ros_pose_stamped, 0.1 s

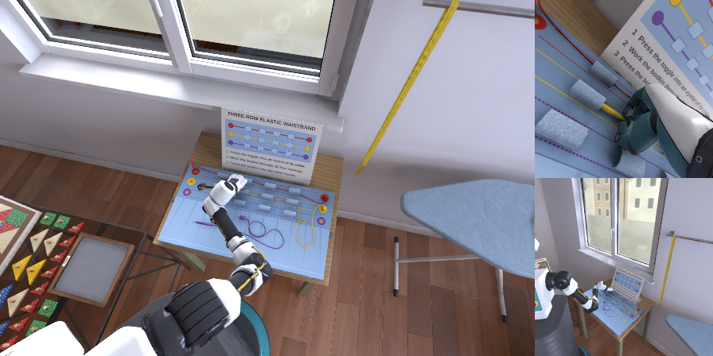R 427 -505 -2, -6 -5 -100, 62 -78 0, 3, tips 17 33 107, 18 59 109, 6 43 74, -10 40 66, -22 39 59. Base. Camera -95 -278 1118, 38 -29 -88, -62 -79 -1
pose: {position: {x: 0.4273, y: -0.5052, z: -0.0015}, orientation: {x: 0.943, y: 0.330, z: -0.036, w: 0.015}}
gripper: {position: 0.0032}
thumb: {thumb_x: 0.0173, thumb_y: 0.0331, thumb_z: 0.1068}
index: {index_x: 0.0181, index_y: 0.0591, index_z: 0.1085}
middle: {middle_x: 0.0062, middle_y: 0.0433, middle_z: 0.0739}
ring: {ring_x: -0.0099, ring_y: 0.0401, ring_z: 0.0659}
little: {little_x: -0.0218, little_y: 0.0389, little_z: 0.0592}
base: {forward: 0.0000, left: 0.0000, turn_left: 0.000}

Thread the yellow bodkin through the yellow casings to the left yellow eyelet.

pose: {position: {x: 0.4249, y: -0.5069, z: -0.0034}, orientation: {x: 0.943, y: 0.331, z: -0.036, w: 0.014}}
gripper: {position: 0.0000}
thumb: {thumb_x: 0.0173, thumb_y: 0.0365, thumb_z: 0.1067}
index: {index_x: 0.0191, index_y: 0.0534, index_z: 0.1079}
middle: {middle_x: 0.0061, middle_y: 0.0434, middle_z: 0.0734}
little: {little_x: -0.0214, little_y: 0.0390, little_z: 0.0587}
